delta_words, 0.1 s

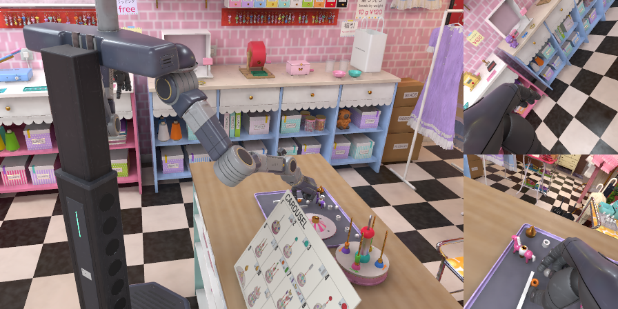R 289 830 1325, -7 94 33, 98 0 21, 14, tips 15 26 124, 15 68 126, 6 43 74, -10 40 66, -21 39 60. L -469 569 1752, 0 100 -1, -16 -1 -99, 96, tips 15 12 123, 21 -106 124, 4 -106 125, -13 -107 122, -28 -104 102. Base. Camera 858, 1 44 90, 100 -3 0

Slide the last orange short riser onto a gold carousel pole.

R down 8 away 1 open 1t500500500i500499500m500500500r500500499l500500500 L right 0 B500500500
